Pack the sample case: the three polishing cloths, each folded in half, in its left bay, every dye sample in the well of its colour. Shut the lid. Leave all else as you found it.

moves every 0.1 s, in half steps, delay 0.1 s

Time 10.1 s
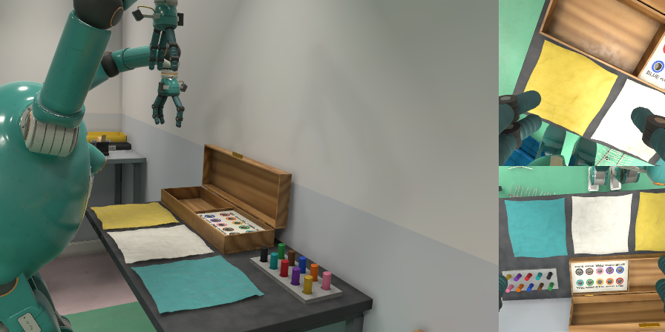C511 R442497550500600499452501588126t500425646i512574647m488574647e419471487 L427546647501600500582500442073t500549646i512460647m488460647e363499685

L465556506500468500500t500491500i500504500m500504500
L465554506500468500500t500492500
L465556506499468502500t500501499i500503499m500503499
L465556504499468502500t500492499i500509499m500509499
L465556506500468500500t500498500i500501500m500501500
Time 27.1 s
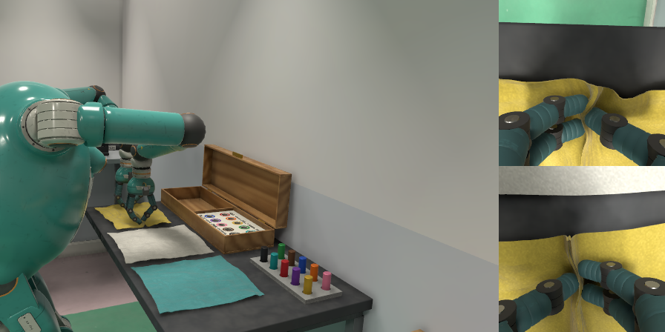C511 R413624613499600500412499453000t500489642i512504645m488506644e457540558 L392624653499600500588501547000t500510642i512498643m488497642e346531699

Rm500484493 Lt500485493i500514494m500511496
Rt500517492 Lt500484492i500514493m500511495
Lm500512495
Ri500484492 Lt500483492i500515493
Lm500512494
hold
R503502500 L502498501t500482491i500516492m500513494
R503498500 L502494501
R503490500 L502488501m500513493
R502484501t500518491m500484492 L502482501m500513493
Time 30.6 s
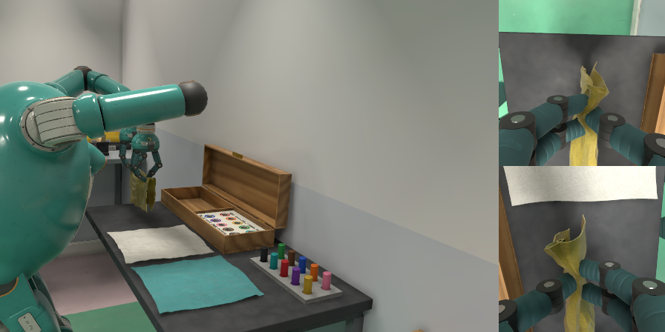C511 R416588615500600500412500453000t500488643i512504645m488505645e458517554 L396587655500600500588500547000t500510643i512499645m488499644e336513697

hold
L500500500
hold
hold
hold
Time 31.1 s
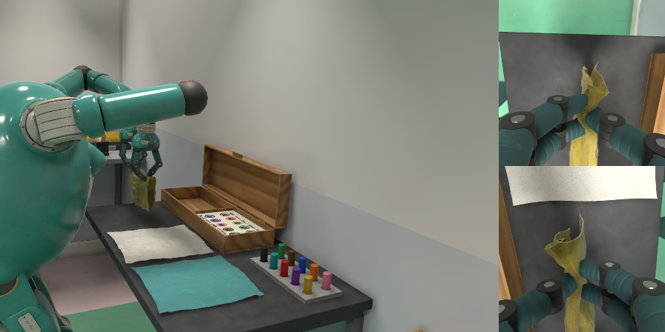C511 R417587615500600500412500453000t500488643i512504645m488505645e458517554 L396586655500600500588500547000t500510643i512499645m488499644e336513697

hold
hold
hold
hold
hold
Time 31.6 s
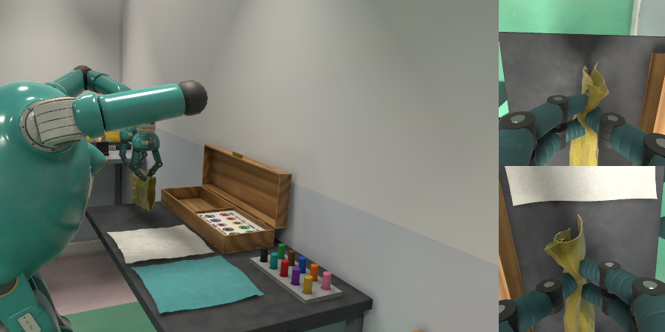C511 R416587615500600500412500453000t500488643i512504645m488505645e458517554 L396586655500600500588500547000t500510643i512499645m488499644e336513697

hold
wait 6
E506500
E526498
E553495
E573492
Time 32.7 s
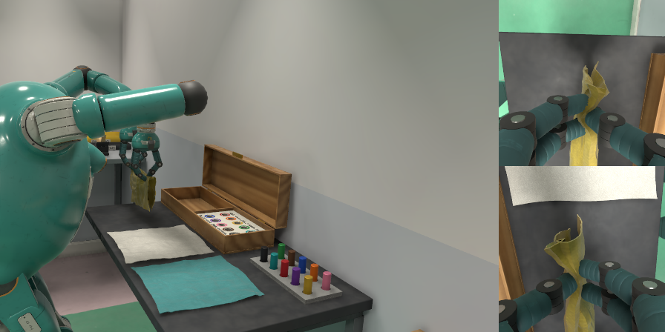C511 R416587615500600500412500453000t500488643i512504645m488505645e458517554 L396586655500600500588500547000t500510643i512499645m488499644e336513697

E572492
E550495
hold
hold
hold
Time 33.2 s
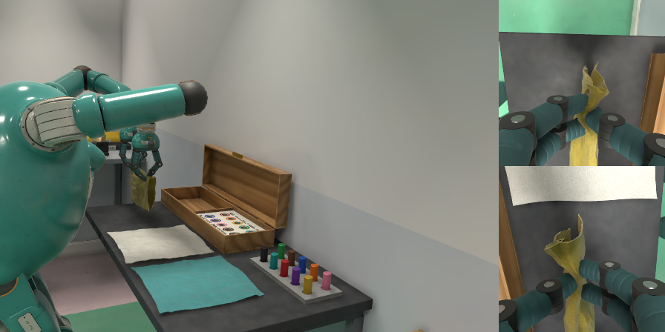C511 R416587615500600500412500453000t500488643i512504645m488505645e458517554 L396586655500600500588500547000t500510643i512499645m488499644e336513697

hold
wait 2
R503496501 L503496501
R507492503501500497500 L507492503502500499500
R510486505 L510486505502500496500
R513480506502498496500 L512480507502500496500
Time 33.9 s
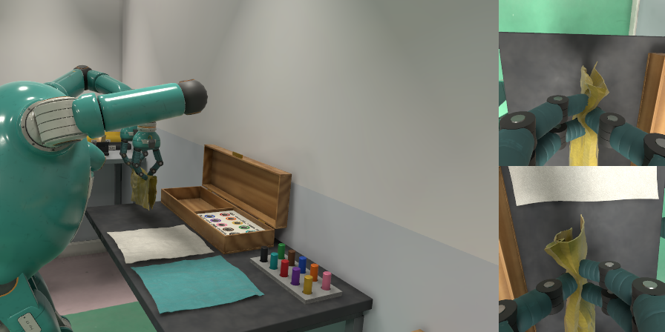C511 R418586615501600500412501453000t500488643i512504645m488505645e458516554 L397585655501600501588499547000t500510643i512499645m488499644e336512697

R518476510504498495500 L515476509504500495500
R522474512505498492500 L521472510503498493500
R525474512505500492500 L524472511503498493500
R527476511503500493500 L524474511503500493500e504486495
R527478511503500493500 L525478512506500494500
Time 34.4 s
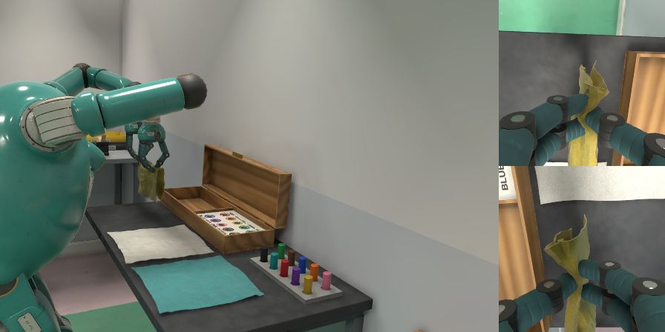C511 R424579618507600504412508452000t500488643i512504645m488505645e458512552 L402578658507600503588492548000t500510643i512499645m488499644e337509696

R526482514505498492500 L525480512505498492500
R526488514505498492500 L525484512503498493500
R528492513505500492500 L525490512503500493500
R529494515505500492500 L528494513505500492500
R529496515505500492500 L530494514505500492500
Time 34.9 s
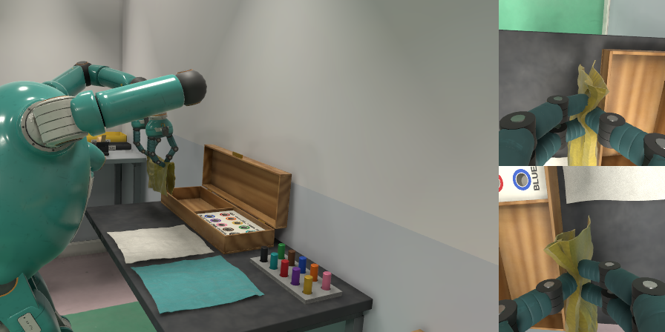C511 R432576622514599508414516452000t500488643i512504645m488505645e457511551 L410574662513599507587485548000t500510643i512499645m488499644e339509696

R529498515505500492500e497492499 L529494515505500492500
R530496516505500492500 L529496515505500492500
R531496515505500492500 L530496514505500492500
R531500515503500493500 L531498515505500492500
R533498517505500492500 L533496517505500492500
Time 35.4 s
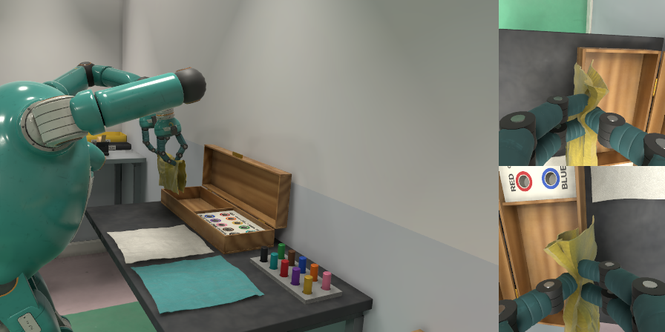C511 R440575626520597511415523453000t500488643i512504645m488505645e457510552 L418573666520597511585477547000t500510643i512499645m488499644e342509695

R531498518505500492500 L533496517505500492500
R533498517505500492500 L531498515505500492500
R533500517505500492500 L531498515505500492500
R533500517505500492500 L533498517503500493500
R533498517505500492500 L534498516503500491500e512498497
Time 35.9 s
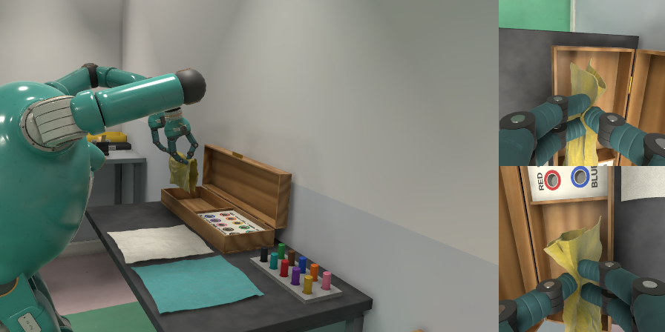C511 R449575631527595515417531454000t500488643i512504645m488505645e457510552 L427572670526595515584470546000t500510643i512499645m488499644e345510695

R533498517505500492500 L531500515503500491500
R530500516505500492500 L531498515505500492500
R531502518505500492500 L531500515505500492500
R531502518505500492500i500484491 L533500517505500492500
R533502517503500493500 L533504517503500493500
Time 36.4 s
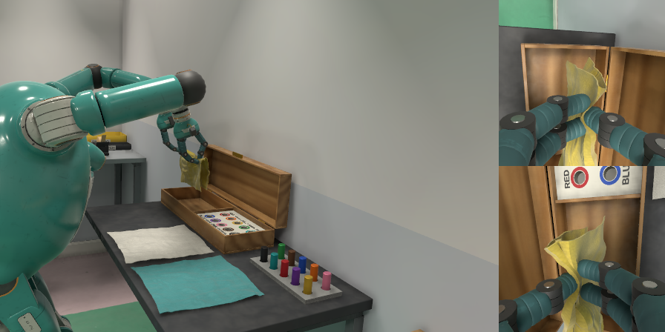C511 R458575636534592519419538455000t500488643i512504645m488505645e457511553 L436572675533593518581462545000t500510643i512499645m488499645e349511695

R534504516503500493500 L535504517503500493500
R535508517506500494500 L535506517503500493500
R534512519506500494500 L534508516505500492500
R533514517503500493500 L533510517505500492500
R531514518503500493500 L533512517505500492500
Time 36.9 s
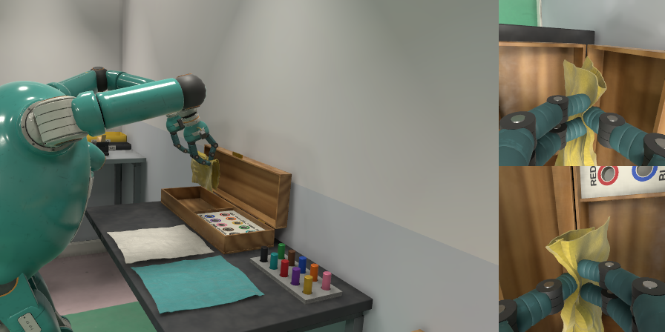C511 R467577641539590521422544456000t500488643i512504645m488505645e456514555 L445574680539590521579456543000t500510643i512499645m488498645e354513694

R529516515505500492500 L529514515503500493500e515506497
R525518512505500492500 L525516512503500493500e512504497
R521518510505500492500 L521516510503500493500
R517518511504500495500 L518516510503500493500
R513530508502500496500 L513528508504500495500
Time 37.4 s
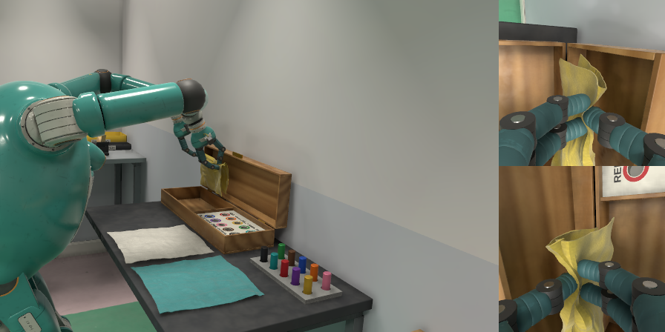C511 R473582644544586524424550458000t500488643i512504645m488505645e456518557 L452578683544587524576450542000t500510643i512499645m488498645e357516694

R512530507503500493500 L510530505504500495500
R508530505504500495500 L509530503504500495500
R504528502502500496500 L506528501501500494500
R503522501 L503520501
R501514502502500499500 L501514502
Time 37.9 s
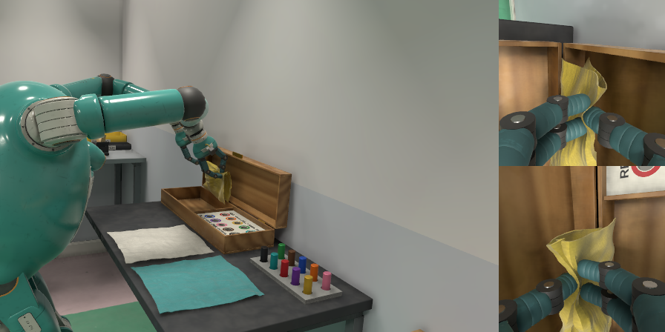C511 R476589645547584526427554459000t500488643i512504645m488505645e456522558 L454585684547584526574446541000t500510643i512499645m488498645e358520694

L501506502502500499500
hold
L500500500
hold
hold
hold
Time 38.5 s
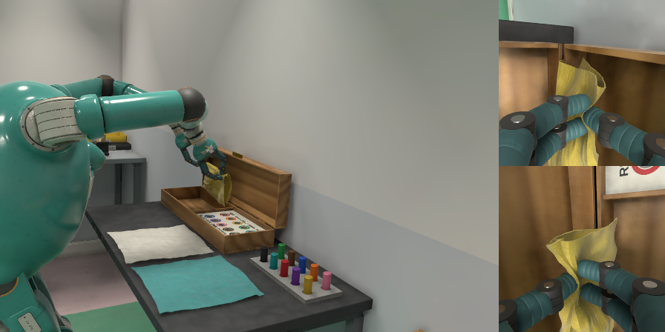C511 R476590645547584527427554459000t500488643i512504645m488505645e457523558 L454586684547584526574446541000t500510643i512499645m488498645e358520694

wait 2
R499498498498500501500 L497496499498500501500
R499496498498500504500 L495494496498500504500
R496492498496500505500 L492492495497500507500
R493490497495500508500 L490490495495500510500
R491490497495500510500 L487488494493500512500
R492492495493500512500 L487490494493500514500
